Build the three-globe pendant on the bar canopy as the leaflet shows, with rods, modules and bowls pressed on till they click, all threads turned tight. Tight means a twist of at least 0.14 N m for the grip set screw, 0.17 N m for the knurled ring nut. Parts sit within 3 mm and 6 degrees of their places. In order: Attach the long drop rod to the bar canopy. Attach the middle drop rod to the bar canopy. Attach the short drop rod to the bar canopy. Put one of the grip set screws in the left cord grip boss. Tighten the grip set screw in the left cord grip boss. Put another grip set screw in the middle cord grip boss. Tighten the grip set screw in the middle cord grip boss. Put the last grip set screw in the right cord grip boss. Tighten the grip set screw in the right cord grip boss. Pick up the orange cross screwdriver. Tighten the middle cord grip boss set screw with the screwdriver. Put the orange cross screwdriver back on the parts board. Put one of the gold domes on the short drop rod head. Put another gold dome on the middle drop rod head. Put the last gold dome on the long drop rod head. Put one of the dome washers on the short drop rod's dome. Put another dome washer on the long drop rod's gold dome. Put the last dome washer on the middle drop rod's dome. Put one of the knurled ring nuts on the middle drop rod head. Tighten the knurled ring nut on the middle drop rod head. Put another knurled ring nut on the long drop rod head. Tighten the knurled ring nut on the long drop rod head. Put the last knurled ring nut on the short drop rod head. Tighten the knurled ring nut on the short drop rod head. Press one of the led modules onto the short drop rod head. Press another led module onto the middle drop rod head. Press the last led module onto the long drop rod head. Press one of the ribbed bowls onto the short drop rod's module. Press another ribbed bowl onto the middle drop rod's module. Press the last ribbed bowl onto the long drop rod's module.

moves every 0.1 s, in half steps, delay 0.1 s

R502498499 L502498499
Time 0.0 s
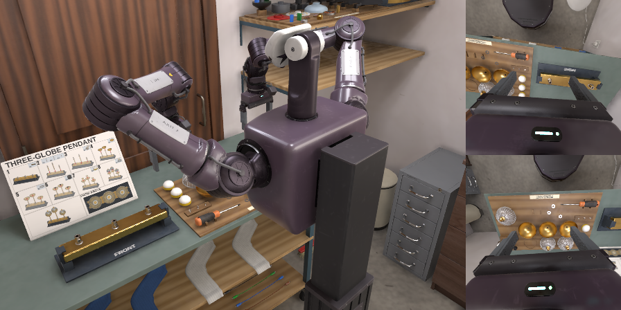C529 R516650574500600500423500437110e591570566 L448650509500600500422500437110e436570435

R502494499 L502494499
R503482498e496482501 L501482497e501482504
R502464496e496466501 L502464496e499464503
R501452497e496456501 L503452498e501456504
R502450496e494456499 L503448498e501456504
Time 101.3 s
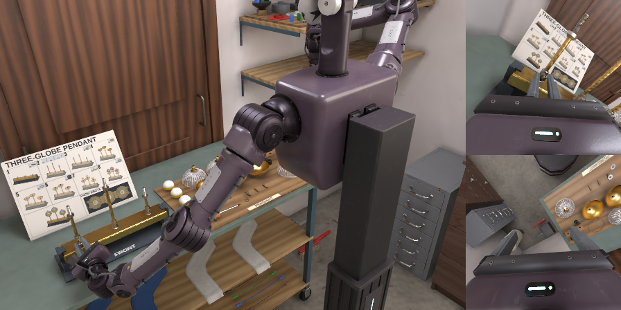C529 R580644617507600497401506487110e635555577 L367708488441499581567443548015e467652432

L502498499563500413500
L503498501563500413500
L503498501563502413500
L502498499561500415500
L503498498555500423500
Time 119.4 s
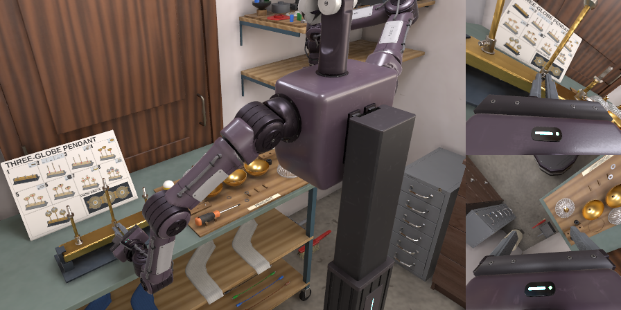C529 R580644617507600496401506487110e635555578 L393709506441501580575466556008e456640432

L503496498435500590500
L503496498435502590500e491500515
L503496498435502590500
L503496498436500589500
L503496498441500582500
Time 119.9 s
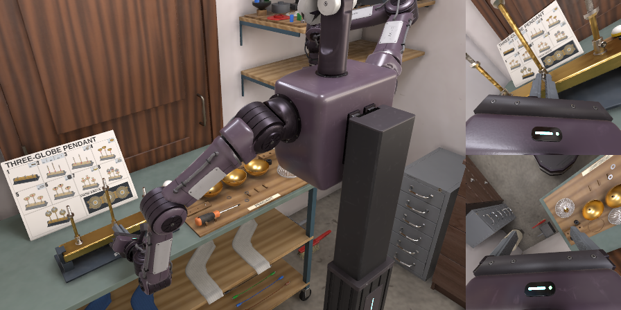C529 R580644617507600497401506487110e635556577 L393708506440501580560566545008e454639434

L503496498451500568510
L503498498471500540507
hold
hold
L502498499504500495500
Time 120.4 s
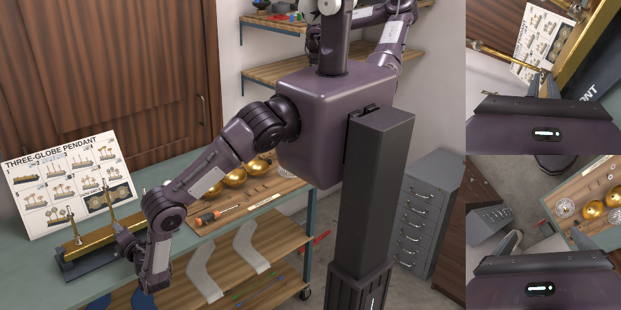C529 R580644617507600497401506487110e635555577 L393708506439500580526594520015e453639436

L503498501522502471500
L503498501542502444500
L502498499556502425500e503502501
L502498499562502416500
L503498501563500413500
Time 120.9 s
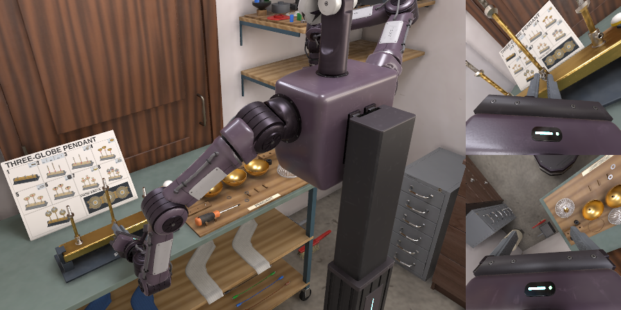C529 R580644617507600497401506487110e635555577 L393708506441500580564561547015e454640435

L503500498564500411500
L502498499565500412500
L502498499565500412500
L502498499564500411500
L502498499565500412500e503500498
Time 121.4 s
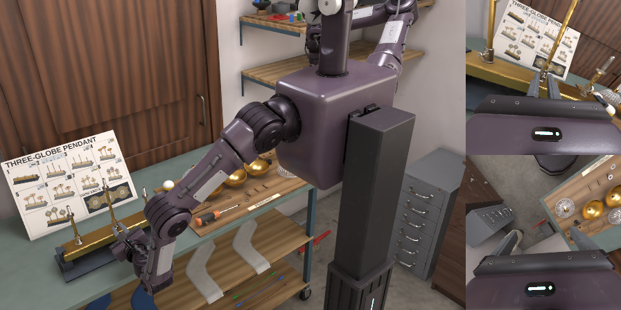C529 R580644617507600497401506487110e635555577 L393708506441500581574461554015e456641432

L502498499563500413500
L503498501563500413500
L503498498565500412500
L502498499565500412500
L502498499564500411500
